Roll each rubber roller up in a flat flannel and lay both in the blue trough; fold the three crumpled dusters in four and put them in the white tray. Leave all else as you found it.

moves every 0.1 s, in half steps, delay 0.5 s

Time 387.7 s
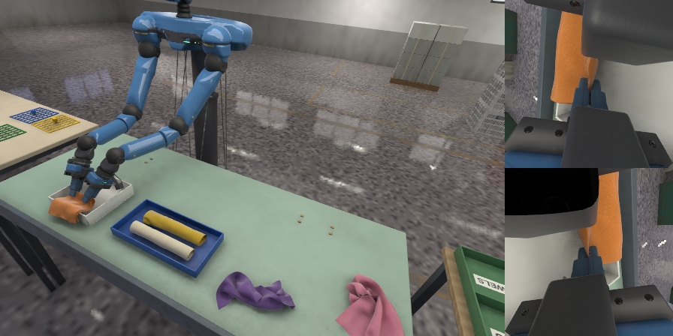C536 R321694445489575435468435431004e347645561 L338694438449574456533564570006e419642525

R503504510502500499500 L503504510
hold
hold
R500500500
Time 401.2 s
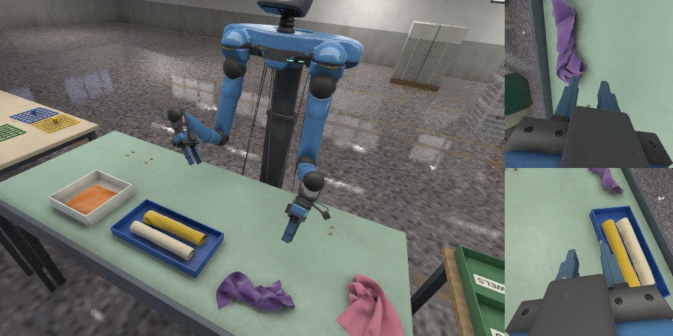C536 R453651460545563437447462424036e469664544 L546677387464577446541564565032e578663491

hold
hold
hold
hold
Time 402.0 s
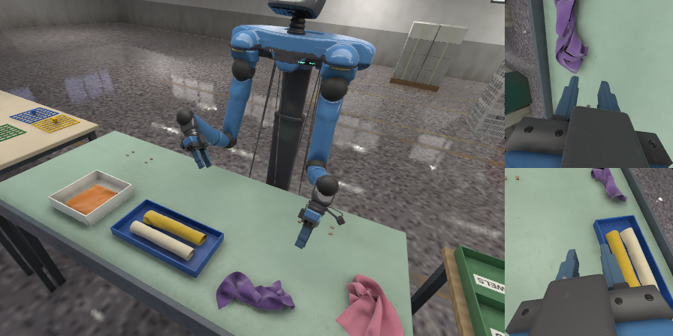C536 R463652456546563437447462424036e479664540 L555677383465577446541564564032e588663487

L502520453503502497500
L502518453503502497500
L502518453503502497500
L502518455503502497500
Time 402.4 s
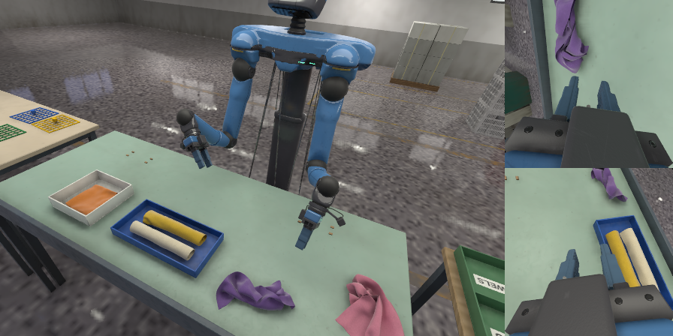C536 R463651456546563437447462424036e479664540 L555677382465577447541564565032e588663485

L502516460503502497500
L500508475
hold
hold
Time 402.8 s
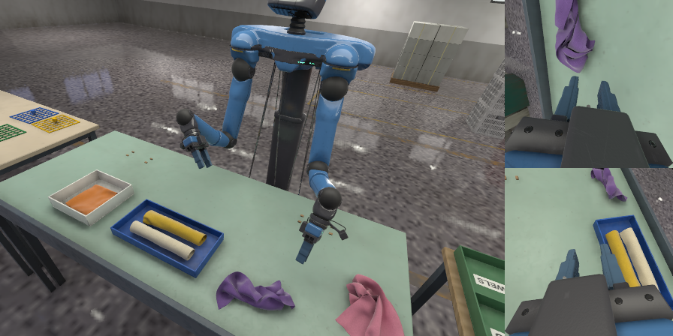C536 R463652456546563437447462424036e479664540 L555682370466579450544561566032e587659475

hold
hold
L500500500
L499502496503498503500
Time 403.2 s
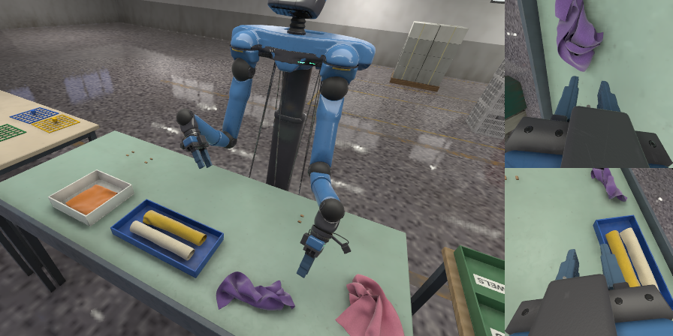C536 R463652456546563437447462424036e479664540 L555685362466581452546558567032e586655467

L498502492507492508500
L496502489510486511503
L496500487511482513500
L495500485513482515500
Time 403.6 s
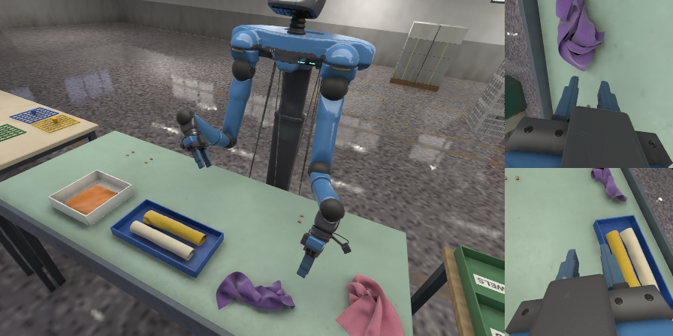C536 R463651456546563437447462424036e479664540 L556685362467581452546559566032e586655467

L494502483515482514500
L494502481516480516500
L492502482516478516500
L492502482518478515503
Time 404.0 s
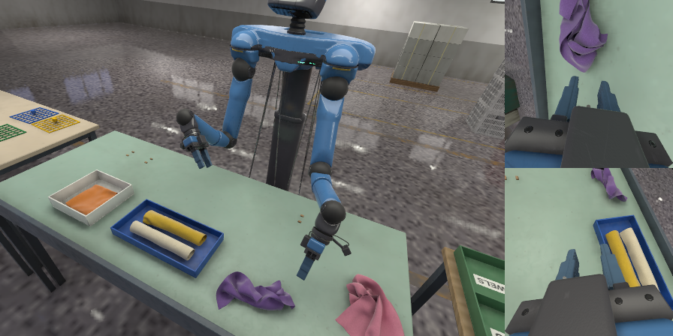C536 R463652456546563437447462424036e479664540 L555686360465581454539558572032e586654465

L493502484518478517500
L494502483518476515500
L494504483518476515500
L493504484518476515500
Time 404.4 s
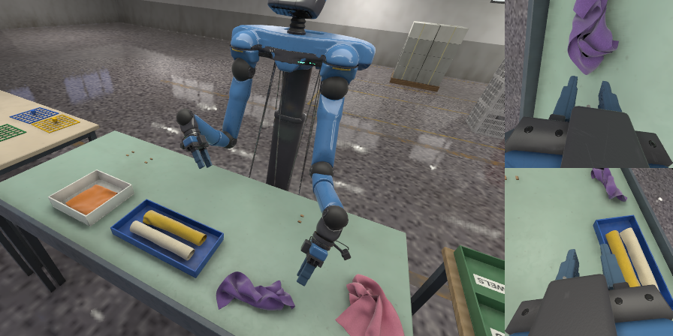C536 R463652456546563437447462424036e479664540 L554686356462582457521553582035e586651460

L495502485515476514500
L494502487514476512503
L494504489514476512500
L495506491514476510500
